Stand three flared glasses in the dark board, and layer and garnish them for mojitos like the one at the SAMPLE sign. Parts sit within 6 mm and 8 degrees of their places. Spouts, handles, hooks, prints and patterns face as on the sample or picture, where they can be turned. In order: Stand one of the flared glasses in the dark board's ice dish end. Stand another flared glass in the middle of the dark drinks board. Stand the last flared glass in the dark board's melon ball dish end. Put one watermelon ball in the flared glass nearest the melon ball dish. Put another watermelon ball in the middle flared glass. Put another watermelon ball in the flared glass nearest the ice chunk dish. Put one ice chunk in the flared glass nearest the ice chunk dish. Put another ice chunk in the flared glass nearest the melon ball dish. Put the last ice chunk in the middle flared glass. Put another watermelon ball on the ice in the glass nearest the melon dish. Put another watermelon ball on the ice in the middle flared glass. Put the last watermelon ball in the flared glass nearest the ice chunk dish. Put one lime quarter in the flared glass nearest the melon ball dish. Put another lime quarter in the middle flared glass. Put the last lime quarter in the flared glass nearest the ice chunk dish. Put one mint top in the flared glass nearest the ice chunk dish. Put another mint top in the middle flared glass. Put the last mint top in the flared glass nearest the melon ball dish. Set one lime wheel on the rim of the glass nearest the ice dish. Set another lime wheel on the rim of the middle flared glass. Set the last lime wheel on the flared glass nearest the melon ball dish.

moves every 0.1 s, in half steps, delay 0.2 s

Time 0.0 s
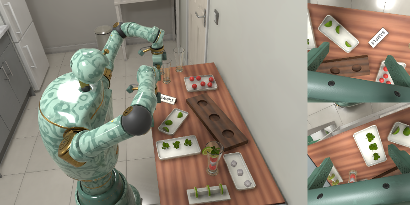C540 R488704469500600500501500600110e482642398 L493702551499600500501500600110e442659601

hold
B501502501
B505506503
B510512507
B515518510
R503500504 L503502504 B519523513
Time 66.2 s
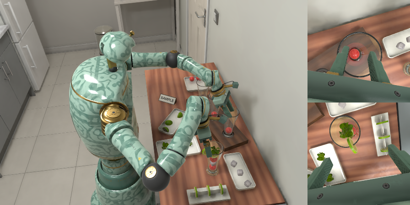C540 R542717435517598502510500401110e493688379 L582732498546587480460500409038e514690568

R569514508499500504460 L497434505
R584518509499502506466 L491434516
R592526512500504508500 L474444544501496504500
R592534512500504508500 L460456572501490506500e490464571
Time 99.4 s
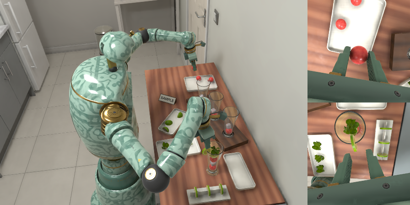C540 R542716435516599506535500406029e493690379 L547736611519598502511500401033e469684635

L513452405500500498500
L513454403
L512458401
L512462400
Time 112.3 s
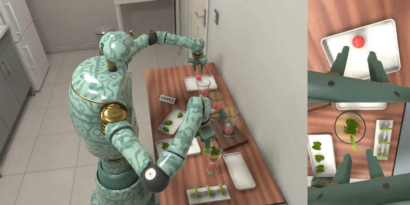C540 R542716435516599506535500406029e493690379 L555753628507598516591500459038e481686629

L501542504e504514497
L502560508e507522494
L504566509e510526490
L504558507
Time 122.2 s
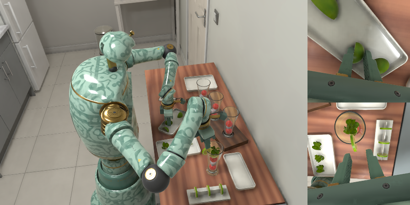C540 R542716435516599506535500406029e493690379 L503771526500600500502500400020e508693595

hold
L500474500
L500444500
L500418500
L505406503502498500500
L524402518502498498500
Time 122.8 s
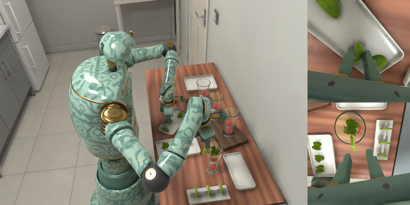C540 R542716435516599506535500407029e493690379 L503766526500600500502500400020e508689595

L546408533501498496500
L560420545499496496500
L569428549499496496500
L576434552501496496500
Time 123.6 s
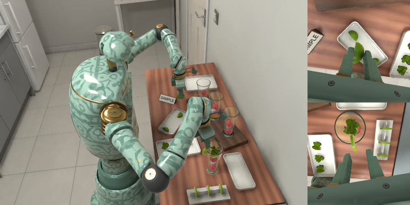C540 R542716435516599506535500406029e493690379 L524732541504600500506499400020e498668609

L583454558501496494500
L585464558503496493500
L581478557
L564506544501498496500
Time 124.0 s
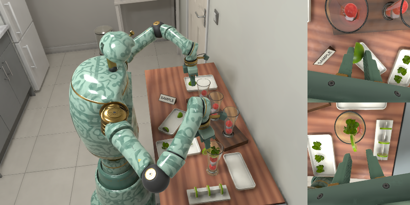C540 R542716435516599506535500406029e493690379 L541721553508600500509499400020e495666612

L543534528
L519556514
L505564505e505528503
L500558500e503524504
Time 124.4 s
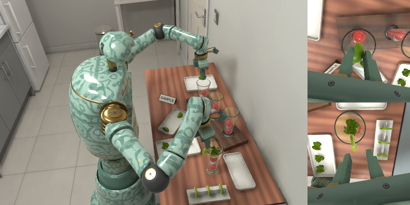C540 R542716435516599506535500406029e493690379 L555722563510600500511499401020e496670612

L498544498
L498524498
hold
hold
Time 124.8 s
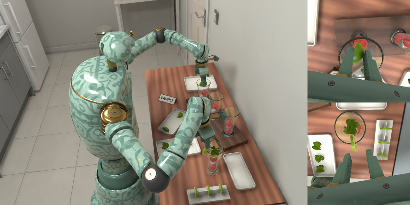C540 R542716435516599506535500407029e493690379 L556733563510599501510500401020e497675612

hold
L500498500500500500505
hold
hold
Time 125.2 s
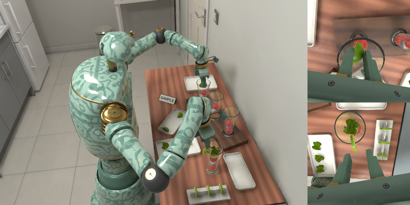C540 R542716435516599506535500406029e493690379 L556734563510599501511500401023e497676612

hold
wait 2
L498476500
L498452500
L498430498
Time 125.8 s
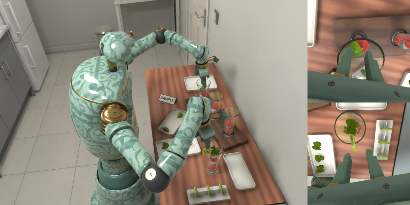C540 R542716435516599506535500406029e493690379 L556734563510599501511500401025e497676612

L493424495500498500500
L479438486500490500500
L463466477502482498500
L448494468502474498500
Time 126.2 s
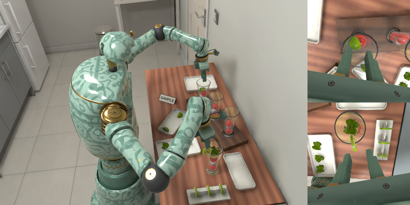C540 R542716435516599506535500406029e493690379 L555722563510599501511500401025e496669612

L441514463500468498500
L439530462500464498500
L439536462500464498500
L441540463500464498500
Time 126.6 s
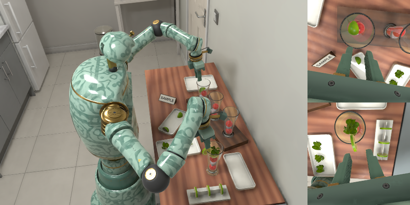C540 R542716435516599506535500406029e493690379 L546719557512599503528500404025e494664612

L444544465500464498500
L446548466502464500500
L448552468502464500500e518488468
L451556471500464498500
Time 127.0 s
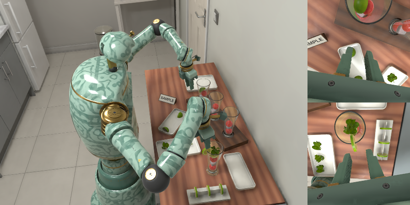C540 R542716435516599506535500406029e493690379 L534728549513599507553500415025e495662609

L456560474500464498500
L463566479502464500500
L470568484502466500500
L482560490500476498500
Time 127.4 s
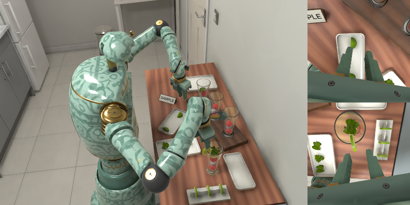C540 R542716435516599506535500407029e493690379 L524739543511599512573500432025e500661602

L489546498500488498500
L496526501500496500500
hold
hold
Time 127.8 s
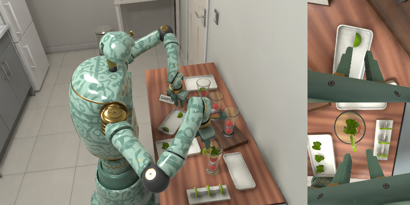C540 R542716435516599506535500407029e493690379 L519752540510598515584500446025e505666597

hold
L500522502500502500507
L500544502500504500500
L503562504500504500500
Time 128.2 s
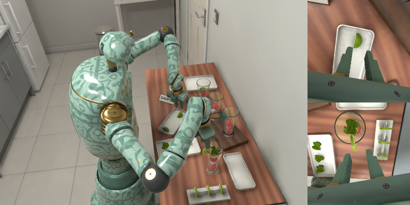C540 R542716435516599506535500407029e493690379 L519753540510598515584500446025e505667596

L506568507500504500500
L506558507
L503542505
L501520504
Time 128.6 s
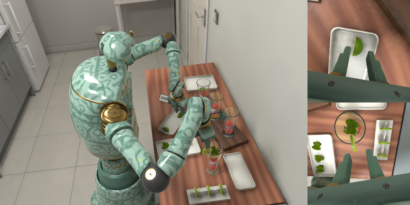C540 R542716435516599506535500406029e493690379 L520767542509598515583501444032e507676596

L500506502
hold
hold
L498498500500500500487
hold
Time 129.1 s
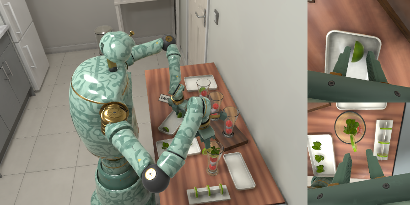C540 R542716435516599506535500406029e493690379 L521771542510598515582500443032e507680596

hold
hold
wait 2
L500474500
L500446500
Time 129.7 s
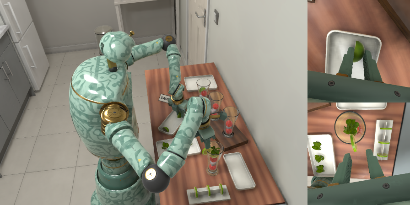C540 R542716435516599506535500406029e493690379 L521771542510598515582500443020e507680596

L500418500
L504404497500504500500
L521402494498516500500
L539410490498528502500
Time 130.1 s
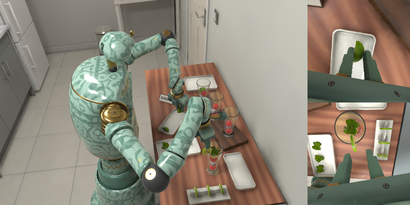C540 R542716435516599506535500407029e493690379 L521758542510598514582500443020e506673598

L553422489498536502500
L560430486498538502500
L564436485498538502500
L566438482498538502500
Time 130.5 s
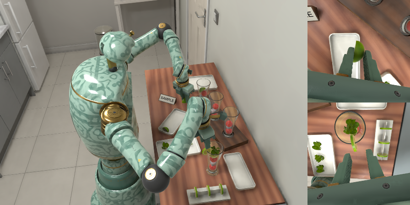C540 R542716435516599506535500406029e493690379 L530740540511599511569500427020e502663599

L568442484498538502500
L570444484500538502500
L572450483500540500500
L574454483498538500500
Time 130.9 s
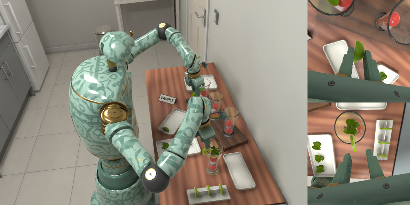C540 R542716435516599506535500406029e493690379 L544728537511599506546500411020e503662597

L578462482498536502500
L574474483500534502500
L558504486500526500500
L539532490500514498500
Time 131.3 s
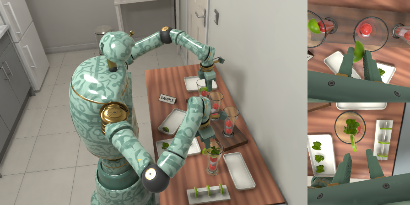C540 R542716435516599506535500406029e493690379 L560719533510599502520500402020e507664589

L520556496500506498500
L506564499
L500558502
L498542500
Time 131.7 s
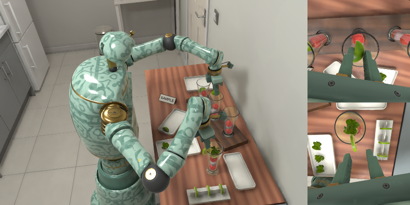C540 R542716435516599506535500407029e493690379 L568726531510600501510500401020e511671582

L498522500
hold
L500500500
hold
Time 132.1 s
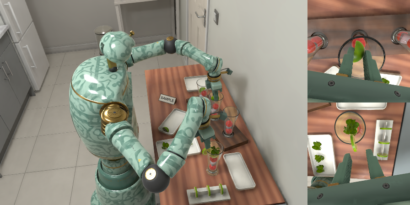C540 R542716435516599506535500406029e493690379 L568734532510599501510500401020e512677583

L498500500500500500505
L498498500
hold
hold
hold
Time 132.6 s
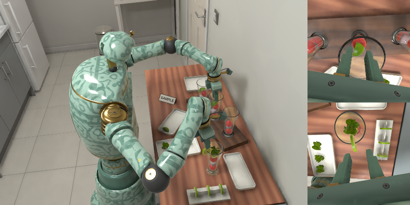C540 R542716435516599506535500406029e493690379 L568734532510599501511500401025e512677583

hold
R488504521500502500500 L498474500e498480498
R476510544500506500500 L498448500e497464495
R464514565498516502500 L497426505
R457520576499526504500 L490422512
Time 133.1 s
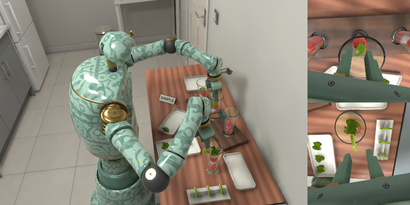C540 R542717436516599506535500406029e494690380 L567732532510599501510500401025e511676583

R454522583499532504500 L475432538
R452522583501536506500 L456450564502500498500
R452520583501538506500 L444470587
R453522581501538506500 L440484594500500498500
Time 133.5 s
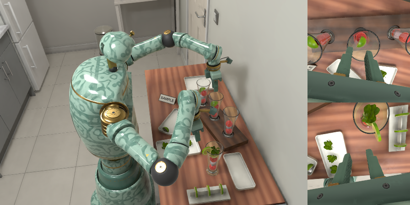C540 R534721451515599502519500402029e502688386 L565717535511599501510500401025e509667586

R453524581501536506500 L438494595500500498500
R455524581502536508500 L436498595502500498500e434498595
R455524581502538508500e549490580 L436502597502500498500e426502589
R453526581501538506500e548496582 L436504597502500498500
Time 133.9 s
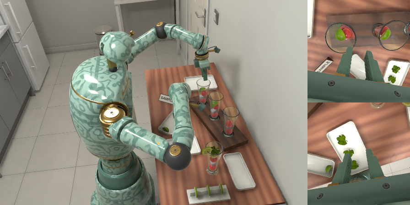C540 R524726469511599499492500400029e513684399 L553713553513599501510499401025e498665607

R453528581503536505500 L436508597
R455528581503536505500 L438506596500500498500
R455530579503538505500 L436508595
R455534579503538505500 L439508588502500498500
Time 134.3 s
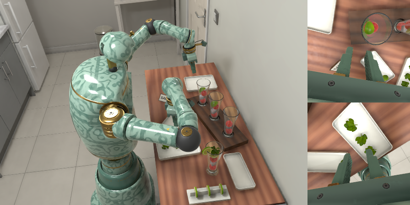C540 R515731486507600497466500406029e523682417 L540714573516599501510500401025e482667624

R457538576505536505500e515520585 L451508571
R460544574505536505500e510530580 L466506552
R463552569505534505500 L481504528
R466560562505530503500
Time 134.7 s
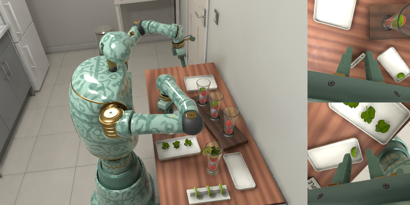C540 R505739503503600497442500419029e528683436 L528715590518598501510499401025e464673636

R478556543504520501500 L498500500
R488546523504510501500
R495526507502504502500
hold
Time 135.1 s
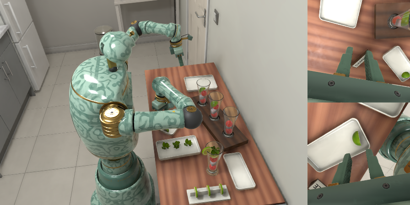C540 R498750515501600499426500433029e528690450 L526716594517598502510500401025e461674638

R500500500
hold
R502502500
R508520498500498500500
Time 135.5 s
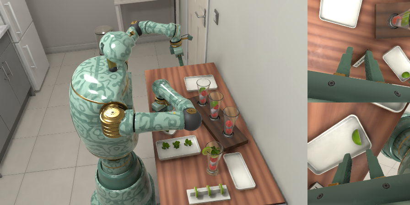C540 R498754516500600500425500434029e527693451 L526716594517598502510500401025e461674638

R514542497500496500500
R514560497502494500500e491560487
R508568498e488566490
R504560499e489554494
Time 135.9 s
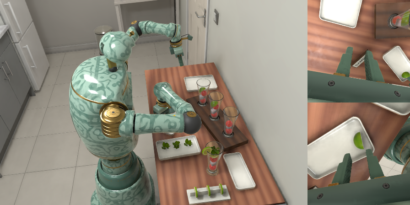C540 R500760516500600500426500432029e527697450 L526716594517598502510500401025e461674638

R500544500e489536498
R500522500
hold
R500500500
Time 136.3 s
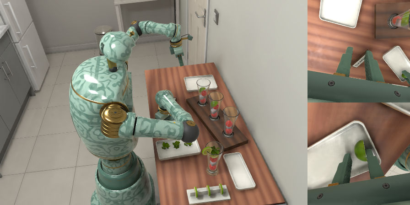C540 R501771516500600500427500431029e525708448 L526716594517598502510500401025e461674638

hold
R498498500500500500490
hold
hold
R500500500
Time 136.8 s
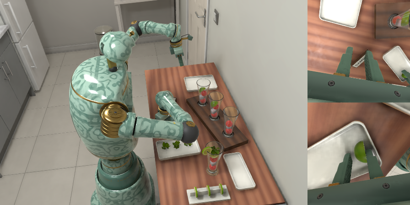C540 R501772516500600500427500432020e525709448 L526716594517598502510500401025e461674638

hold
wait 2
R498476498
R498450498
R500424498
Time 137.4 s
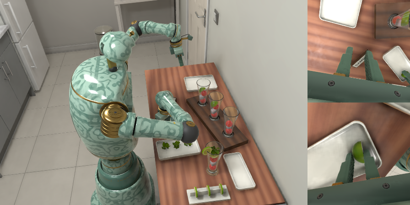C540 R501772516500600500427500432020e525709448 L526716594517598502510500401025e461674638

R505412497498498500500
R525412493498490498500
R548420486498484498500e505448476
R569428480498476498500
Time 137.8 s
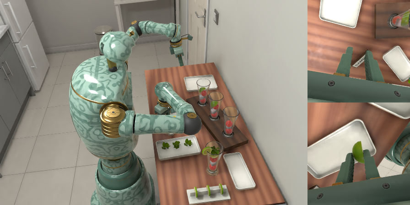C540 R502755516500600500428500431020e527697448 L526716594517598502510500401025e461674638

R583436477497470496500
R589442478497466496500
R591446477497466496500
R593450477497466495500
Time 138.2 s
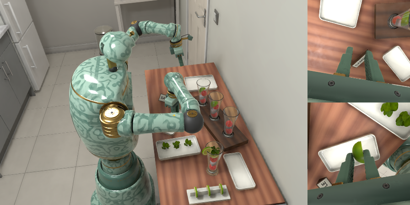C540 R517741511502600499442500418020e528688442 L526716594517598502510500401025e461674638

R597454474499468494500
R597456474499468494500e499502486
R597458476499466494500e499506494
R597460476499466494500e500504502
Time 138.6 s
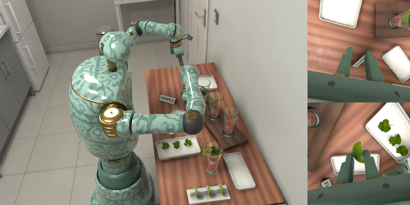C540 R537730506504600499464500407020e528684437 L526716594517598502510500401025e461674638

R599460475499466494500e502502510
R601466475499468494500
R603470477499468494500
R601480477499470494500
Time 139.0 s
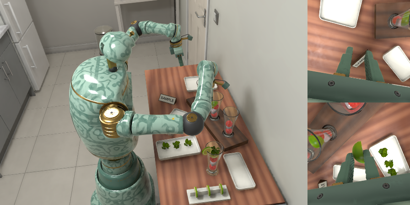C540 R557722501507600499488500401020e528685436 L525716594517598502510500401025e461674638

R594492479501474494500
R568518484501482494500
R541542490
R518554496499498496500
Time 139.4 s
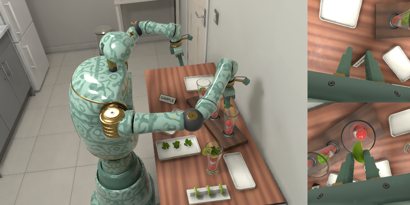C540 R578719496509600501508501400020e528686443 L526716594517598502510500401025e461674638

R506554501
R500548502
R500538500
R498520500
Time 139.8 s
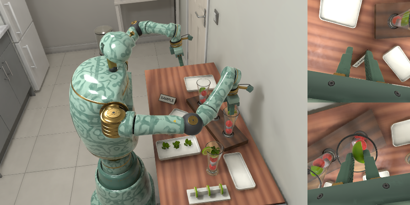C540 R581730495510600501510500401020e528694445 L526716594517598502510500401025e461674638

R498506500
hold
hold
R498498500500500500505
hold
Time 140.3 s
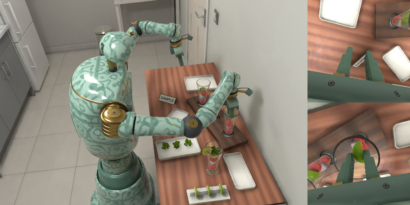C540 R581734495510599501510500401020e527697444 L526716594517598502510500401025e461674638

hold
hold
R500500498
hold
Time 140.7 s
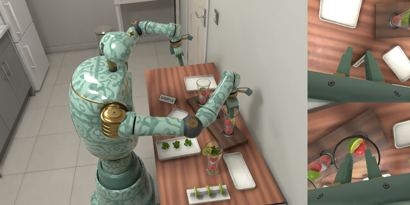C540 R581734495510599501510500401025e527697444 L526716594517598502510500401025e461674638

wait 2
R498474500
R498452500
R498438500
R494442499
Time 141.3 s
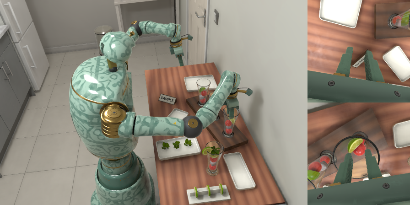C540 R581733495510599501510500401025e528696444 L526716594517598502510500401025e461674638

R479462496
R459488490
R434514485
R412530481500500498500
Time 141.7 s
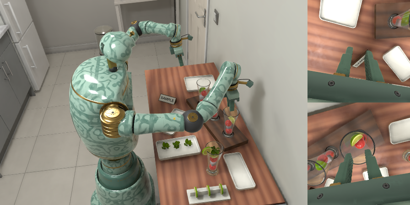C540 R580722495511599501510500401025e528689444 L526716594517598502510500401025e461674638

R402540479
R399546478502500498500
R402550479e480536441
R402552479500500500500e480536451
